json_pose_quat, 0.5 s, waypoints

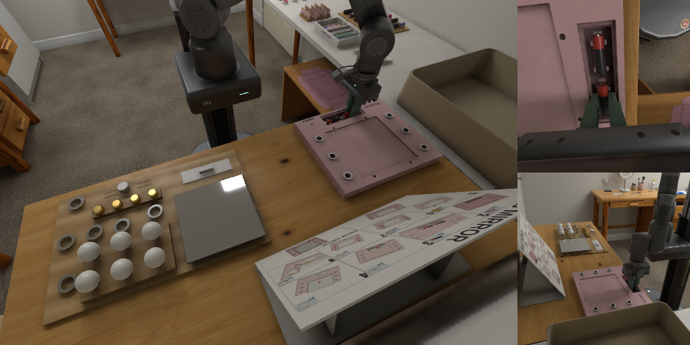R 387 348 30, 0 0 -100, -100 -1 0, 13. Base. Camera 858 -136 553, -56 19 -81, 36 93 -3
{"arm": {"position": [0.387, 0.348, 0.030], "rotation": [0.001, -0.711, 0.704, 0.000], "gripper": 0.013}, "base": [0.000, 0.000, 0.000]}

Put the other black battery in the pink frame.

{"arm": {"position": [0.386, 0.350, 0.022], "gripper": 0.000}}
